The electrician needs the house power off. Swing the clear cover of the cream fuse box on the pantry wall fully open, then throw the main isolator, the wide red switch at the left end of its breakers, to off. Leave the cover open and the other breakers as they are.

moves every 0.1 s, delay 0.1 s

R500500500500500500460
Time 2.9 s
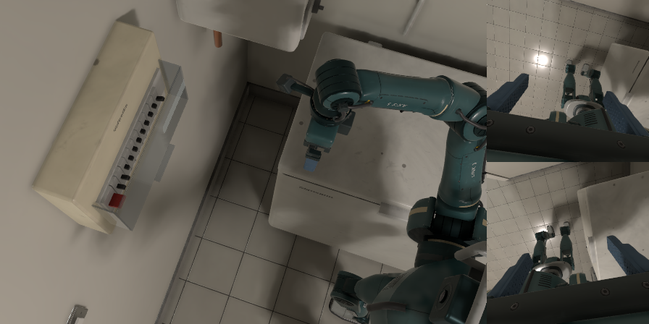C571 R531726343500600500533500594110e598706348 L495725235499600500533500594110e542706189

R495503498501500503460
R488507495503500508460e504503507
R481510493505500513460e505506514
R476512491506500516460e505508517
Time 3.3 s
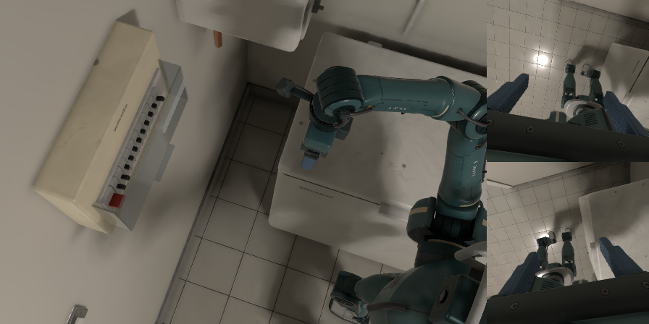C571 R528728341493600503533499594085e599707349 L495725235499600500533500594110e542706189

R474513490506500518460e504510518
R474513490506500519460e503511518
R474512491506500520460e500512518
R475510492506500519460e498513517
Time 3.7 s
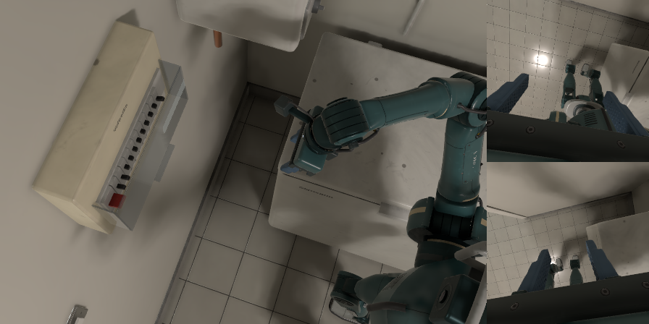C571 R517734337467593512533499594049e600711356 L495725235499600500533500594110e542706189

R475510492506500519460e495513516
R475509492507500519465e493513516
R476509493507500519500e491514515
R477508494506500519500e491513512
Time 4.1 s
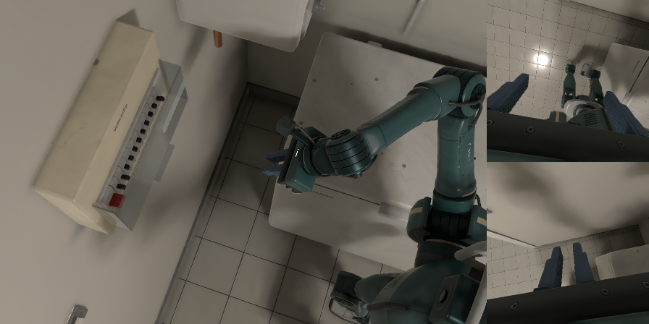C571 R507738334442579521533499594013e598716363 L495725235499600500533500594110e542706189

R477507495506500519500e494508507
R477505495507500519500
R478505495507500519500
R479505495507500519500
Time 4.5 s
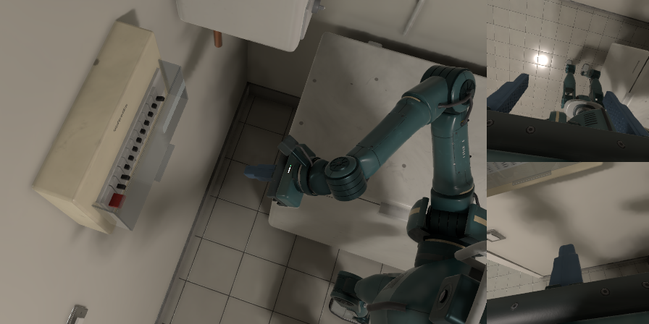C571 R497740331423557528533499594000e595719366 L495725235499600500533500594110e542706189

R480505496507500519500
R480504496507500519500
R481502496506500519500
R481501497506500519500
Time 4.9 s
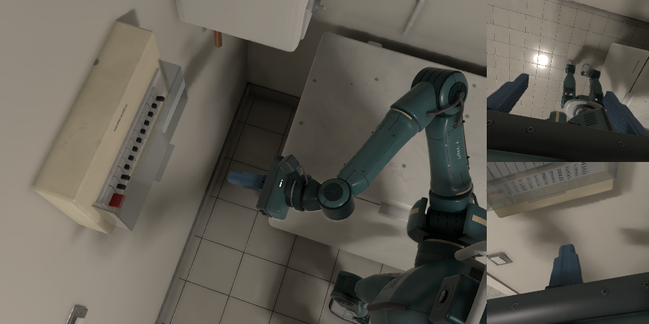C571 R488743329411531532533499594000e591720365 L495725235499600500533500594110e542706189

R482501498507500520500
R483501497507500520500
R486500497506500517500
R489500497505500514500
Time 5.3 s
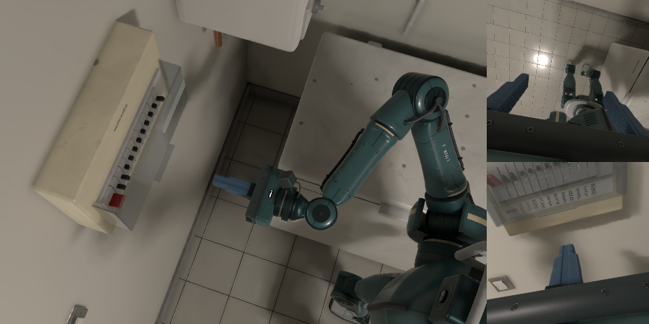C571 R481743328406503533533500594000e583723364 L495725235499600500533500594110e542706189

R494499499503500509500
hold
hold
R500500500
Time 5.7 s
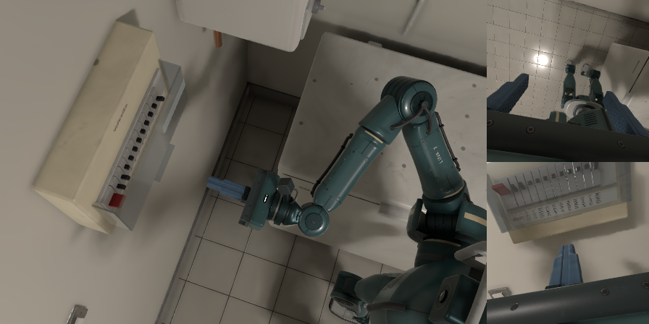C571 R479743327406491533533500594000e578725363 L495725235499600500533500594110e542706189

hold
R496499501501500500500
R485495504501500502500
R472492507501500503500
R462491511501500504500e484505492
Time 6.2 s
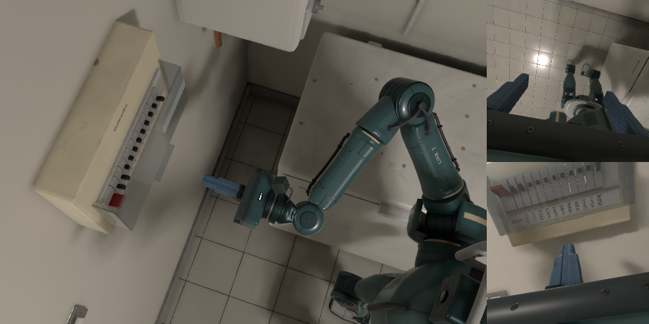C571 R475742328406490533533500594000e576725363 L495725235499600500533500594110e542706189

R459491513502500504500
R461492513502499504500
R466493512501499503500e484506492
R473494510e488503491
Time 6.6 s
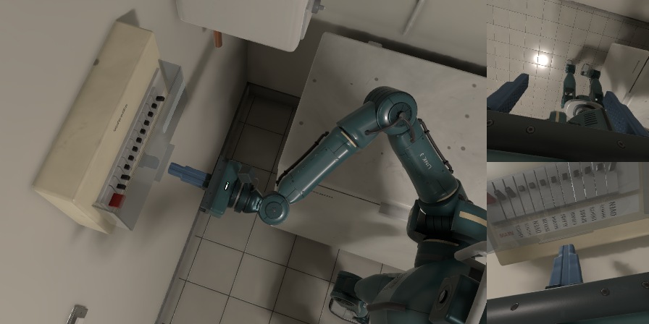C571 R458738334407484532533500594000e569728359 L495725235499600500533500594110e542706189

R482493506500500501500
R492492502
R501490499
R509490497
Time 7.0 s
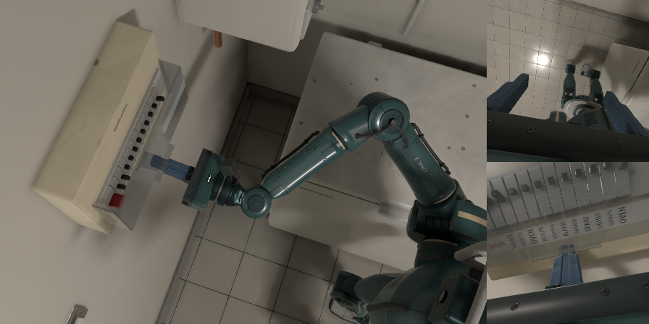C571 R451736336407483533533500594000e565729356 L495725235499600500533500594110e542706189

R515487495
R522482493
R526476491
R528468490
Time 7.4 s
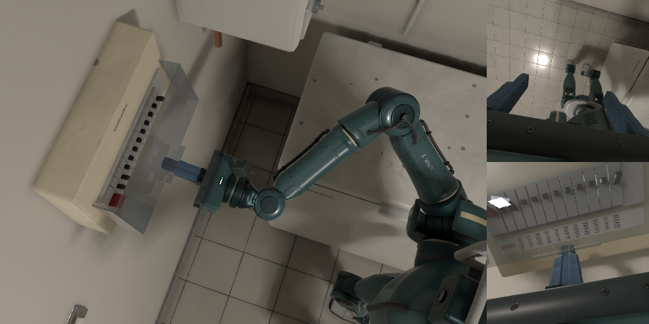C571 R459732333407484532533500594000e569726358 L495725235500600500533500594110e542706189

R527463491
R524458492e525481496
R519457493
R514454495
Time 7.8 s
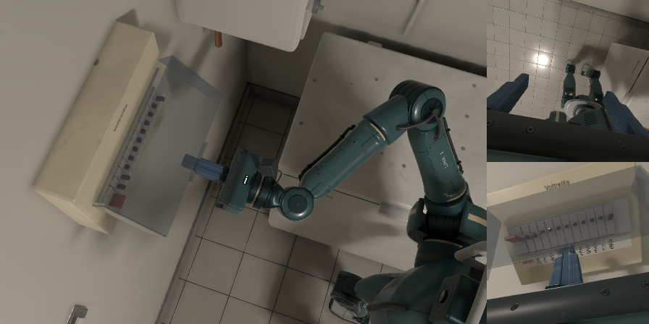C571 R470716329407483532533500594000e579719357 L495725235500600500533500594110e542706189

R508454497
R502457499
R498461500
R495470501
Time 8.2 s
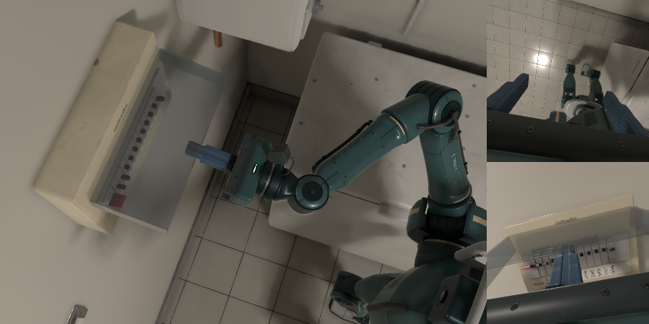C571 R472698329407483533533500594000e584714354 L495725235500600500533500594110e542706189

R495477502
R495484501e499496493
R496488501
hold
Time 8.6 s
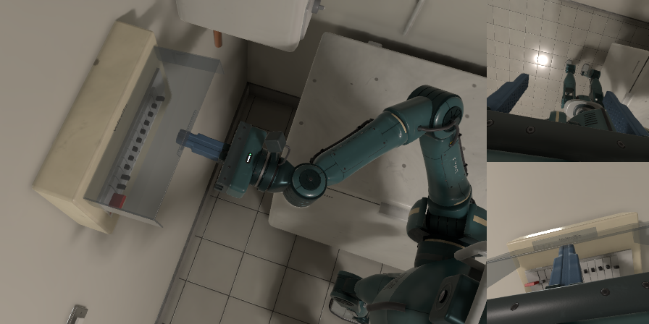C571 R469689330407483533533500594000e584712350 L495725235499600500533500594110e542706189

hold
R499497500
R499506497
R498516492501500502500
R494526483501500502500
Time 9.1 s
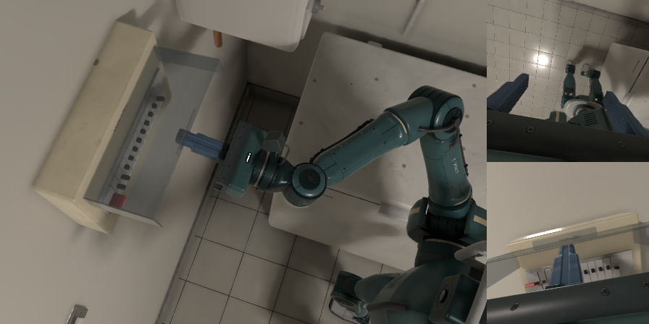C571 R469689329407483533533500594000e583712350 L495725235499600500533500594110e542706189

R489527475501500502500
R483524468
R478518464501500502500
R474513465
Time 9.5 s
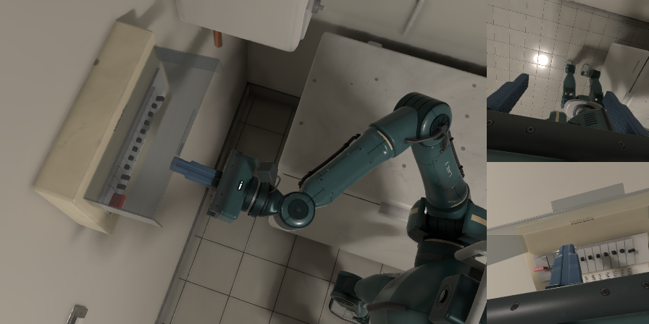C571 R465700319407480532533500594000e577713346 L495725235499600500533500594110e542706189

R471510471
R472506480500500501500
R476503487
R486501494
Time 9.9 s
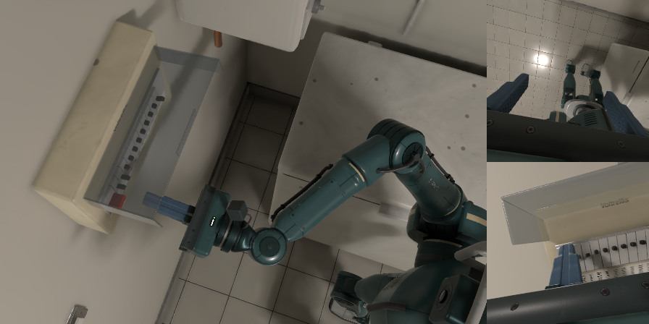C571 R453704307408478532533500594000e564717334 L495725235499600500533500594110e542706189

hold
hold
hold
hold
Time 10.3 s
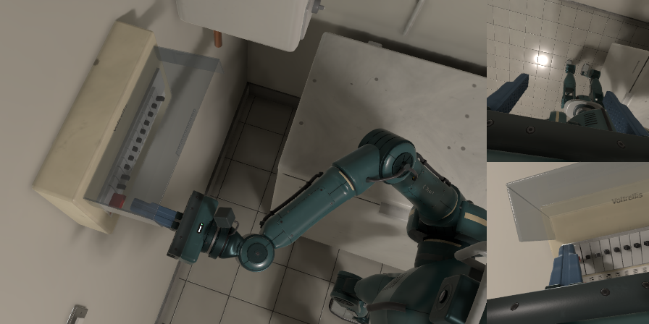C571 R450705305408478532533500594000e561718331 L495725235499600500533500594110e542706189

R500500500
R496500502
R487500506
R482503508
R484507507
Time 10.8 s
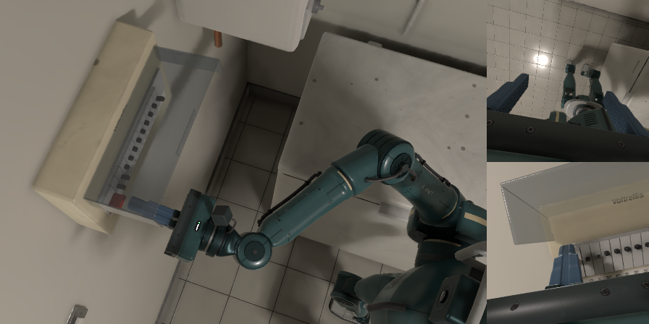C571 R447704307408478532533500594000e560719331 L495725235499600500533500594110e542706189

R490510503
R497512501
R501514500
R500516500
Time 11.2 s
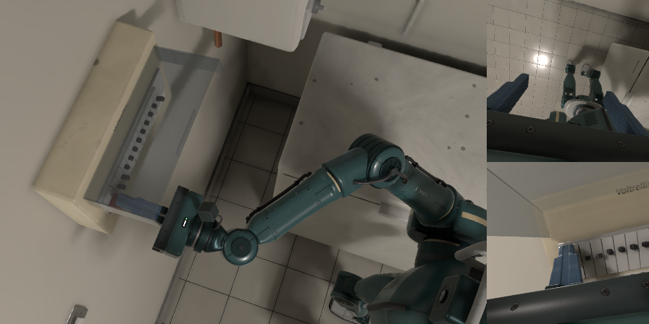C571 R443708308408477532533500594000e557722331 L495725235499600500533500594110e542706189

R499512501
hold
hold
R501499499
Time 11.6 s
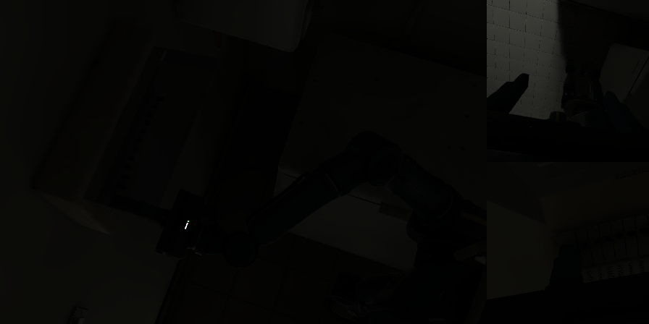C571 R443712308408478532533500594000e557723332 L495725235500600500533500594110e542706189

hold
R505500498
R516499494
R528500491500500499540e517485505
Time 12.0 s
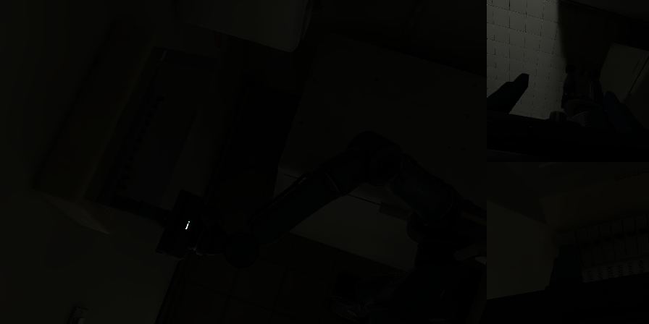C571 R444712308408478532533500594000e557722332 L495725235500600500533500594110e542706189

R537502489499500497540
R542505489498500495540
R544508490497500493540
R544509492497500492540
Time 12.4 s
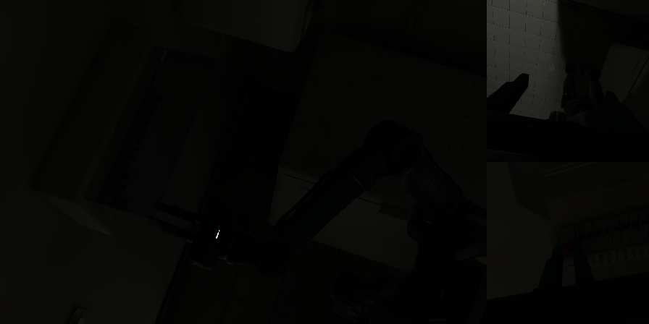C571 R459713304407482532533500595021e566715335 L495725235500600500533500594110e542706189

R542510493498501492540
R537510495498501493540
R530510497498500494540
R519507499498500496540
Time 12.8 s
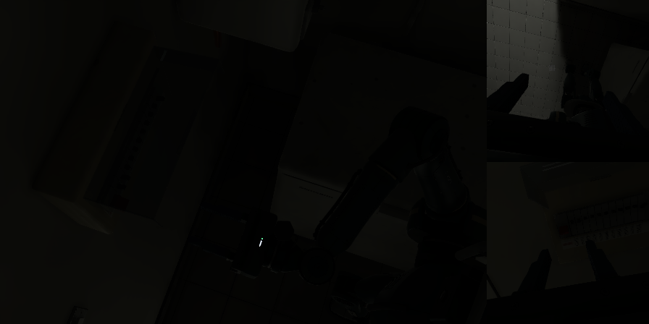C571 R476717300406493533533500594057e576710339 L495725235500600500533500594110e542706189

R508503500499500498540
R501501500500500499535
hold
R500500500
